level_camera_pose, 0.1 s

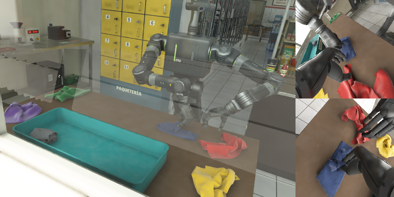R 238 604 1153, -32 92 22, 76 39 -51, 0, tips 15 37 125, 22 51 126, 2 50 126, -13 47 122, -28 49 110. L 389 566 1074, -4 100 3, 89 5 -45, 49, tips 15 -15 124, 21 -79 126, 4 -79 126, -12 -79 121, -27 -82 109. Base. Camera 1463, 3 38 92, 100 -9 0
R560651538468592522576539449000t500500500i500500500m500500500r500500500l500500500 L597642519496600503589505455049t500500500i500500500m500500500r500500500l500500500 B500500500

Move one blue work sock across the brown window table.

R560655537464591521579541454000t506539480i496478490m503489494l501501500 L597641519495600502589505455050
